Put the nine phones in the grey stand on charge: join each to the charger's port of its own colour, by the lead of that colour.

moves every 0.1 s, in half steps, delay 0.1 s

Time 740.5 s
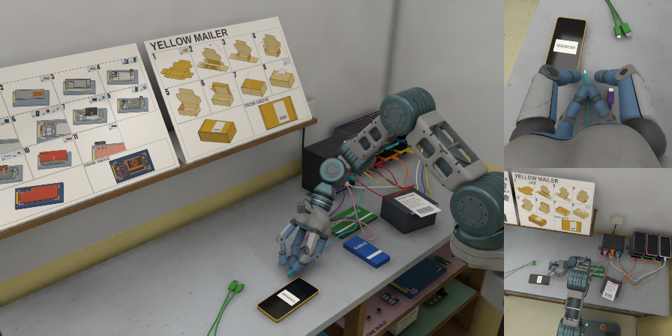C528 R525707506458573447477548585016t500472657i528500657m500507657r491500657e589606518

hold
R500500500
hold
hold
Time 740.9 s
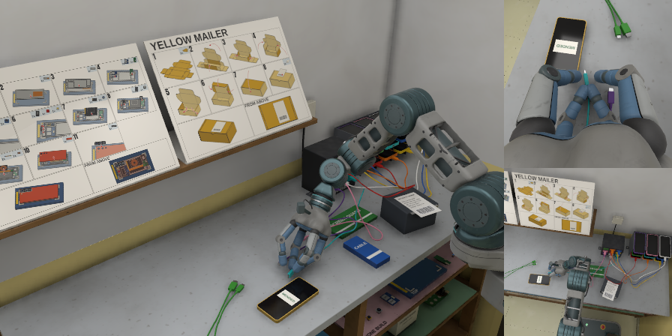C528 R525707506458573446477548584016t500472657i528500657m500507657r491500657e588607519

R497500503
R491502505
R491502505
R494500505
hold
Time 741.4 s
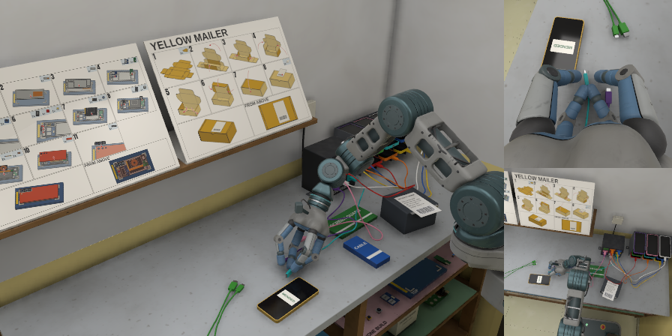C528 R524707507458573446477549584016t500472657i528500657m500507657r491500657e588608519

hold
hold
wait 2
Rt500503500i497500500m500522500r481500501
R500498500m500526499r478500500
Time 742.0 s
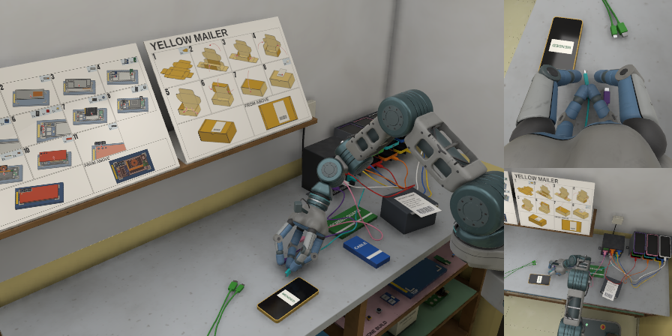C528 R524707507458573447477548584016t500472657i528500657m500507657r491500657e588608519

R500496500m500526499r477500500
R500492500m500508500r492500500
R501486501m500502501r498500501
R504476504m500498502
